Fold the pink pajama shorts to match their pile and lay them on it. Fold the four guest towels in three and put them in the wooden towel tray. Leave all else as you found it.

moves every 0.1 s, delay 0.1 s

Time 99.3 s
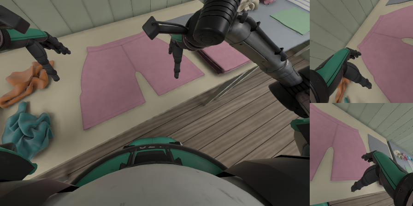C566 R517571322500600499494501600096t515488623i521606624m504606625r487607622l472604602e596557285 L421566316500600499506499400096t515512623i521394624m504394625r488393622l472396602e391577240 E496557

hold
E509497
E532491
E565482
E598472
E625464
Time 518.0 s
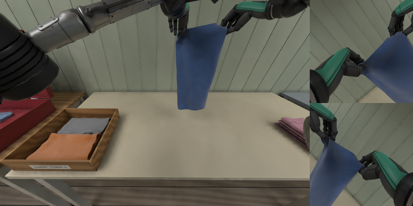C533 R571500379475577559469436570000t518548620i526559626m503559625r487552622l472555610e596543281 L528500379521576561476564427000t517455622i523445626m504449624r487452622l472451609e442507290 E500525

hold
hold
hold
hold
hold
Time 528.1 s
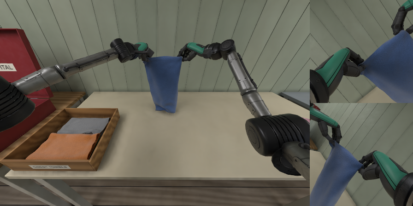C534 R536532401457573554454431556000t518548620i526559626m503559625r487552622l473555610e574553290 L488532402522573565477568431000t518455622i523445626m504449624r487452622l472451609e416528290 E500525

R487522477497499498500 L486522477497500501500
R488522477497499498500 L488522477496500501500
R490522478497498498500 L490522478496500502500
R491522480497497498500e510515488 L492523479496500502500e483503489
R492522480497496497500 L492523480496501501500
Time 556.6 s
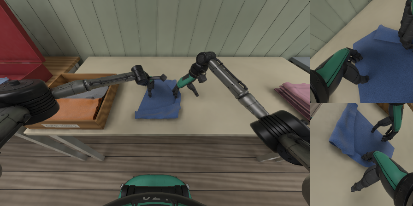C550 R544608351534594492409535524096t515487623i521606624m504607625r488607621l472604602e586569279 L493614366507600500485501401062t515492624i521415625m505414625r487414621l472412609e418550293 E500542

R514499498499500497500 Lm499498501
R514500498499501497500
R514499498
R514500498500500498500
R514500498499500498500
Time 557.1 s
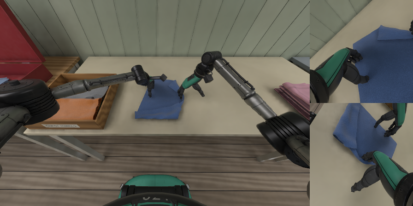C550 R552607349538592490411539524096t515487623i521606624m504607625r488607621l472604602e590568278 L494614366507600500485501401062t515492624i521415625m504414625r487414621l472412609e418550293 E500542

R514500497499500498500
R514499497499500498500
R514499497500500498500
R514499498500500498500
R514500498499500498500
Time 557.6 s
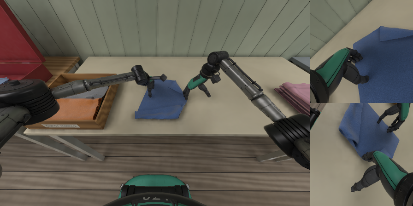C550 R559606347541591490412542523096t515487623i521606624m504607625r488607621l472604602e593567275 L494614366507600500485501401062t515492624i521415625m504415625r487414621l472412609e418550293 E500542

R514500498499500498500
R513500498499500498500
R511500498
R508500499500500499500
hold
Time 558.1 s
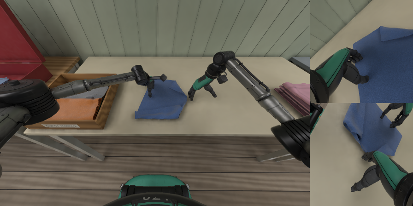C550 R566606346544589489414545523096t515487623i521606624m504607625r488607621l472604602e596566274 L494614366507600500485501401062t515492624i521415625m504414625r487414621l472412609e418550293 E500542

hold
Lt501500500
R500500500
Lm500498500
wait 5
Lm500499501
hold
hold
hold
hold
Lt500500501
hold
Lm500498501
hold
Lt500501500i500502501m500500501r500502500l500502500
Lt500495500i500505501m500502500r500506500l500507500
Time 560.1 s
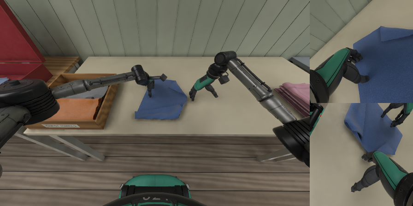C550 R567606346544589489414545523096t515487623i521606624m504607625r488607621l472604602e597566273 L494614366507600499485500401061t515492625i521415625m504415625r487414621l472412609e418550293 E500542

L499504499t501488499i500508500m500504499r500506500
Lt501484498i500509499m500505499
Lt501487498i500507499m500506499r500505500l500503500
Lt500493499i500506499m500507500r500508500l500507500
Lt499499500m500506501r500509500l500508500
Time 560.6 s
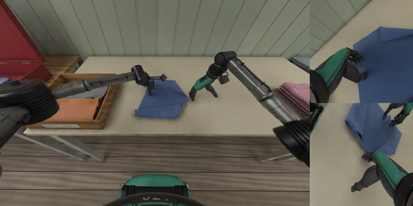C550 R567606346544589489414545523096t515487623i521606624m504607625r488607621l472604602e597566273 L493614366507600499485500401040t516478623i521425625m504421624r487422622l472421609e418550293 E500542

Lt499502501i500503500l500506500
L499504500m500503501r500504500l500504500
Lm500503500r500503500l500503500
L499504499i500501500r500503500l500503500
Lm500502500r500503500
Ll500502500
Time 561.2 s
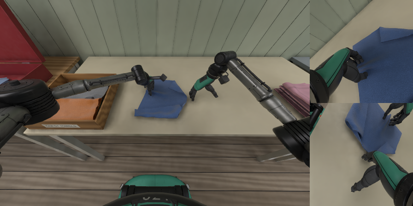C550 R567606346544589489414545523096t515487623i521606624m504607625r488607621l472604602e597566273 L493614366507600500485501401036t516479624i521429625m504427625r487432622l472430609e418550293 E500542

hold
Lr500501500
hold
hold
Li500501500
Lm500501500
Ll500501500
hold
Lm500501501r500501500
hold
hold
Lm500501500
hold
hold
Lm500501500
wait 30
R499491501500500502500
R497483502500501504500
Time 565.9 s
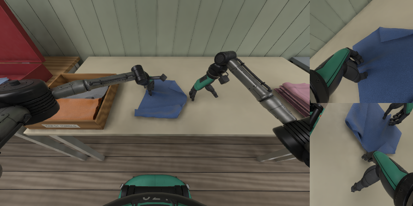C550 R567606346544589489414545523096t515487623i521606624m504607625r488607621l472604602e597566273 L494614366507600499485501401034t516479624i521430625m504428625r487435622l472433609e418550293 E500542

R495478503501501506500
R492480505502501506500
R487487508503501506500
R482496511503502505500
R477500514503502505500
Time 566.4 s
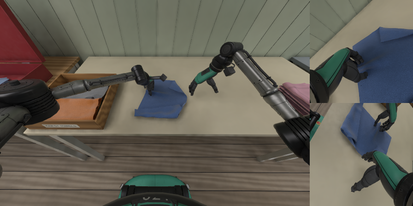C550 R563598348535593491411537526096t515487623i521606624m504607625r488607621l472604602e596564275 L493614366507600499485501401034t516479624i521430625m504428625r487435622l472433609e418550293 E500542

R474500517504501504500
R470500520504501504500
R468501521504501504500
R468502521504501504500
R468501520504501504500
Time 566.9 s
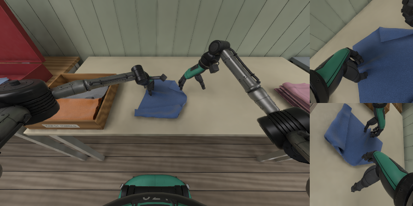C550 R549598357528596496409528530096t515487623i521606624m504607625r488607621l472604602e587565281 L494614366507600499485501401034t516479624i521430625m504429625r487435622l472433609e418550293 E500542

R470501517504501504500
R473502515505502504500
R477503511504502504500
R480505506504501504500
R485513503
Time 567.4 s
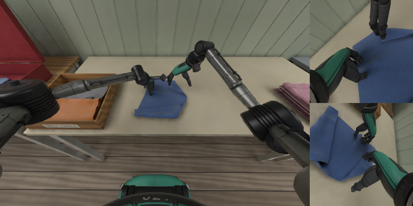C550 R534599366521598502408519534096t515487623i521606624m504607625r488607621l472604602e578565286 L494614366507600499485501401034t516479624i521430625m504429625r487435622l472433609e418550293 E500542

R489521501
R493522500
R495519500
R498514500
R500510500
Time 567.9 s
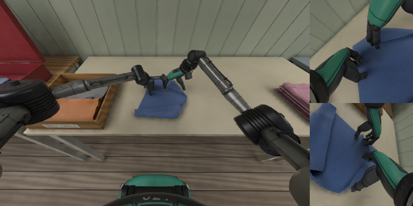C550 R528608367519598504408517535096t515487623i521606624m504607625r488607621l472604602e575569285 L494614366507600499485500401034t516479624i521430625m504429625r487435622l472433609e418550293 E500542

R502506501500501501500
R503502501
R506500502500502500500
R509500502
R512500503500502500500
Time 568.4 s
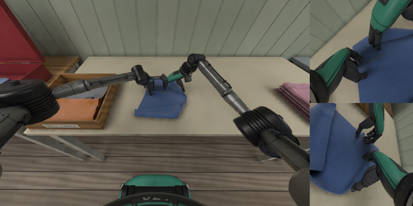C550 R530611367518598503408516536096t515487623i521606624m504607625r488607621l472604602e575570284 L494614366507600499485500401034t516479624i521430625m504429625r487435622l472433609e418550293 E500542

R513500504500502500500
R515500505
R517500505500502499500
R519500505
R519500505500502500500
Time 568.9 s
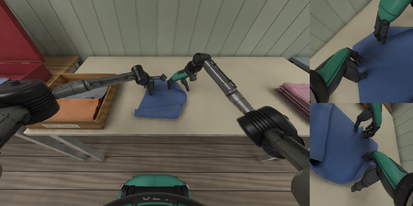C550 R537611369519598503409516539096t515487623i521606624m504607625r488607621l472604602e578569284 L494614366507600499485501401034t516479624i521430625m504429625r487435622l472433609e418550293 E500542

R518500505500502500500
R517500505500502500500
R516499505500502500500
R515500505
R515500504500502499500
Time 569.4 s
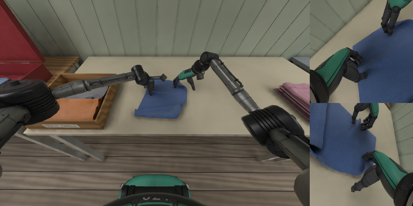C550 R546611372519598502411516542096t515487623i521606624m504607625r488607621l472604602e580567283 L494614366507600499485501401034t516479624i521430625m504429625r487435622l472433609e418550293 E500542

R514500504
R514500504500501500500
R513500504500501500500
R514500504500502500500
R514500504500502500500
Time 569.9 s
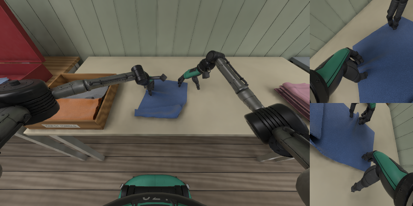C550 R554611374520598502412517545096t515487623i521606624m504607625r488607621l472604602e581566284 L494614366507600499485501401034t516479624i521430625m504429625r487435622l472433609e418550293 E500542

R514500504
R514500505500502499500
R514499505
R514500504500502500500
R514500503
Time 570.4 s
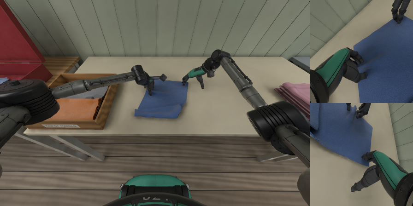C550 R561611376520598501414517547096t515487623i521606624m504607625r488607621l472604602e582563285 L494614366507600499485501401034t516479624i521430625m504429625r487435622l472433609e418550293 E500542

R514500504500501500500
R514500504500502499500
R513500504
R511500503
R507500503500501500500
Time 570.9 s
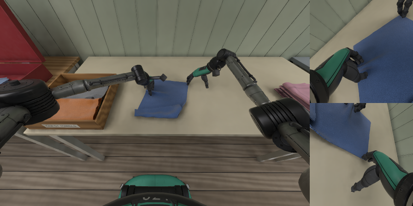C550 R569611377520598500415517550096t515487623i521606624m504607625r488607621l472604602e582561286 L494614366507600499485501401034t516479624i521430625m504429625r487435622l472433609e418550293 E500542

R503500502
hold
R500500500
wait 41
R500499500t500503501i500498501m500499500r500499500
R500493499499503501500t500512502i500489502m500493500r500493500l500496502 L499501499
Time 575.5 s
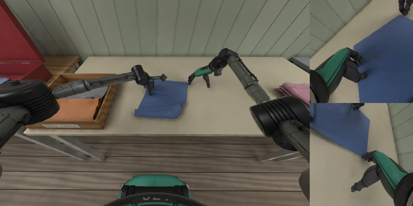C550 R571611378520598500415517551096t515488623i521606624m504607625r488607621l472604602e582560286 L494614366507600499485500401034t516479624i521430625m504429625r487435622l472433609e418550293 E500542

R499486498499507503500t500517502i500483502m500488500r500488500l500491504 L499497499
R498480496500510505500m500488500r500488500 L499492499
R497478495500513507500t500510500i500490500m499488500r500488500e516504490 L500489499500501500500l500501500
R496484493500515506500t500502499i500498499m499490500r500495500l501495503 L500490500500502500500t500501500i500496500m500496500r500490500l500491500
R493493492500516504500t500503499i500498499m500495500r500495500l501492503 L500495500500502500500t500507500i500490501m500491501r500485500l500486500
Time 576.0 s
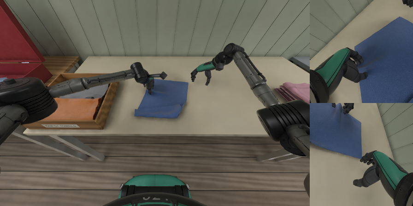C550 R570602376512599497424512564067t515506625i521587626m504591625r488591622l472595606e587561283 L493610366507600499484500401035t515480624i521430625m504429625r487434622l472433610e417548293 E500542

R489498491501516503500t500501500i500501500m501500500r500496500 L500497501500503500500t500512500i500486500m500486500l500484500
R485498489501516503500t500509500i500495500m500498500l500496501 L500498501500504500500i500489500r500488500l501490500
R482498487501516503500t500501500i500499500 L500498501500504500500l501496500
R479498486501515503500t500505500i500497500 L500498501500503500500l500497499
R478499486501515503500t500497500i500501500 L500498502500503500500
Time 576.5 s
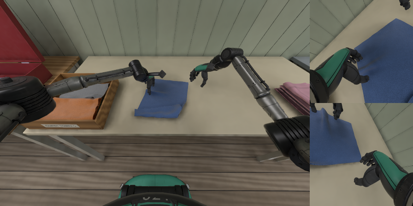C550 R562601370506600496445507583059t515511624i521584625m504586625r488586622l473588609e593568275 L493609366507600499479500402061t515491624i521415625m504415625r487415622l473415610e416548293 E500542

R477499486500516503500 L500498502500503500500
R476500486500516503500 L500499502500504500500l500499500
R476499486501516503500t500498500 L500499502500504500500
R477499487501516503500 L500499502500503500500
R479499488500516503500 L501499502500503500500
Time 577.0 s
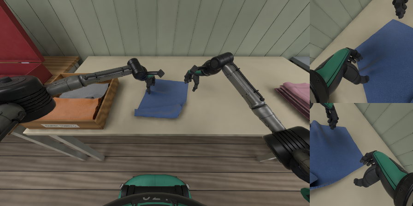C550 R550600363500600497471503596061t515509624i521585625m504585625r488586622l473588609e593574270 L493609368506600498473500404062t515492624i521415625m504414625r487414622l472412609e416547293 E500542

R482500490500516503500 L501499502500503500500
R484500491501515503500 L500499501500504500500
R487500493501515503500 L500499501500504500500
R491501495500515502500 L500500501500503500500
R496509497500511501500 L500502500500502500500
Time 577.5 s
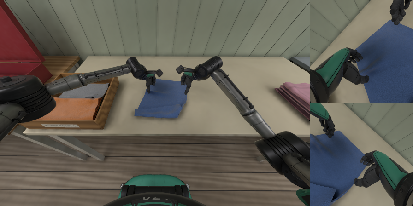C550 R541600359494600500499500600062t515508624i521585625m504585625r488586622l473588609e590578268 L494608368506600497466500406062t515492624i521415625m504414625r487414622l472412609e417547293 E500542

R498517498500505501500 L500504500
R500520499 L500505500
R501517500500501500500 L500505500
R501511500
R500504500
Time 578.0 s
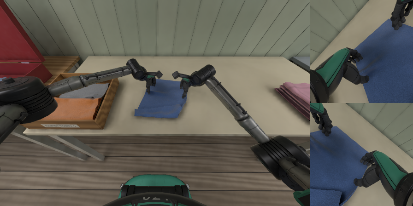C550 R540608358493600500508501600062t515508624i521585625m504585625r488586622l473588609e588582266 L494610368506600497465499406062t515492624i521415625m504414625r487414622l472412609e417548293 E500542

hold
hold
R500500500 L500500500
R500505500 L500503500
R500510500 L501506500500500499500
R500512500 L501508500
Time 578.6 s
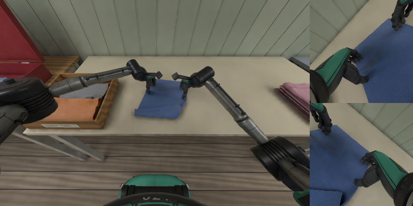C550 R540610359493600500508501600062t515508624i521585625m504585625r488586622l473588609e588582265 L494611369506600497465500406062t515492624i521415625m504414625r487414622l472412609e417548293 E500542

R499511500 L501508500
R499508500 L501506499
R499506499 L501504499
L500505499m500500501
Rt501500500 L500505500
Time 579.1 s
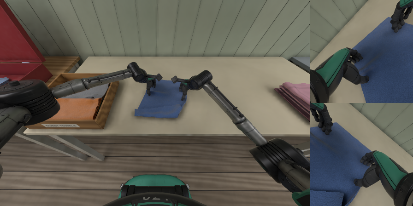C550 R540613359493600501508500600062t514508624i521585625m504585625r488586622l473588609e587583265 L494614369507600498465500406062t515492624i521415625m504414625r487414622l472412609e418550293 E500542

R500505500
R500504500i500501500m501500501 L500504500
hold
Rt501503500i500498500m501497500r500497500l500497500 Lt500497500i500503500m500503500r500503500l500503500
Rt501507500i500496500m500499500r500494500l500494500 Lt501489500i500506500r500506500l500506500
Rt501518499i500491500m500496500 Lt501478498i500511500m500506500
Rt502528496i500486499m500492500r500495500l500497500 Lt502471495i500515499m500508499r500505500l500504500
Rt502530494i500484498m500489499r500496500l500497500 Li500513499m500509499r500506500l500505500
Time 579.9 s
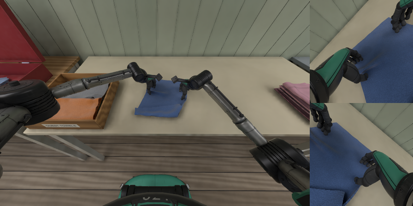C550 R540613359493600501507500600048t515518624i521579625m504584625r488581622l473582609e587583265 L494614369507600498465500406043t515479624i521423625m504418625r487420622l472418609e418550293 E500542

R500503500t501519495i500487498m500489499r500492500l500493500 Lt500491499m500509500r500509500l500509500
R500503499t500506499m500492500r500492500l500492500 Lt500501501r500509500l500508500
R500503499500500500500t499495502i500499500m500497500r500496500l500496500 Lt499507502i500499500m500502500r500504500l500503500
Rt499484504i500507501m500503501r500502500l500502500 L499504499t499513503i500494501m500498501r500497500l500497500
Rt498478504i500511502m500505502r500505500l500505500 Lt499517503i500491501m500496501r500493500l500494500
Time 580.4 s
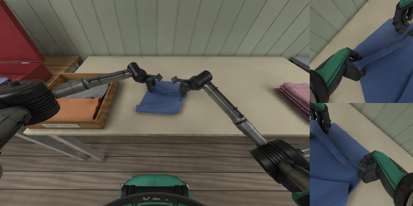C550 R540614359493600501507499600016t516538621i521566624m504571624r488572621l473574609e587583264 L494614369507600498465501406023t516467622i521432624m504427624r487429622l472427609e418550293 E500542

Rt499480503i500511502m500506502r499506500 Lt499515502i500492501m500496501l500494500
Rt499483502i500508501m500505502 Lt499513501i500493500m500495501r500495500l500497500
Rt499487501i500505500m500505501l500501500 Lt499511500i500495500m500496501r500498500
Rt499490501 Lt500509500
Rt499498500i500498500m500500501r500497500l500498500 Lt500502501i500501500m500500501r500503500l500503500
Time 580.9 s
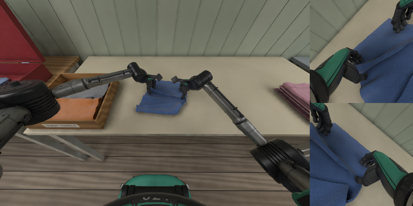C550 R540613359493600501507499600046t515516624i521579625m504576625r487578621l472579609e587583264 L494614369507600498465500406045t515483624i521422625m504424625r487422622l472421609e418550293 E500542

Rt500509499m500499500r500494500l500495500 Lt500493500i500503500r500505500l500505500
Rt501523496i500489499m500495499 Lt501478497i500510499m500504500
Rt503536491i500483497m500491498 L499504500t503464490i500517497m500508498
Rt504536487i499480495m500489497r500497500l500497500 Lt504463486i499519495m500511497r500503500l500502500
Rt502522491m500490498r500495500l500494500 Lt502478491i499514496m500510498r500506500l500505500
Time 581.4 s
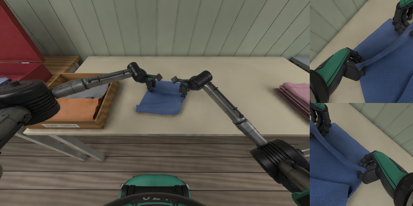C550 R540614359493600501507499600011t517541619i521565624m504570623r487572621l472574609e587583264 L494614369507600498465500406011t517458619i521435623m504429624r487427622l472426609e418550293 E500542

Rt500505499i500492499m500493500r500493500l500493500 L500503499t500495499i500507499m500507500r500507500l500507500
R501503499t499498502i500496500m500496501r500494500l500494500 Lt500503503i500503501m500503501l500506500
R501504499t499495503i500497500m500497501r500495500l500495500 L499504499t499506503m500502501r500505500l500505500
Rt499494503i500498500r500496500l500496500 Lt499507504i500502500r500504500l500504500
Rt499494503i500499500r500497500 Lt499506503i500501500
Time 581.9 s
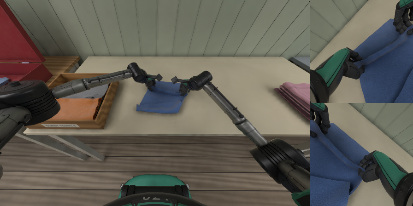C550 R540614359493600502507499600006t517542620i521563624m504564624r487564621l472565609e587583264 L494614369507600498465501406006t516457620i520437624m504435624r487436622l472434609e418550293 E500542

Rt499493503i500501501m500501501r501500500l500501500 Lt499507502i500499500m500500501r500500501l501500500
Rt499489503i500503501m500503502r500504500l500505500 Lt499511502i500496501m500497501r500496500l500496500
Rt499487502i500505501m500505501r500506500l500507500 Lt499513502i500494501m500496501r500494500l500494500
Rt499488501m500505501r500506500 Lt499512502m500496501r500494500l500494500
Rt500489501i500505500m500505501 Lt500511502i501495501m499496502r500495500l500497500
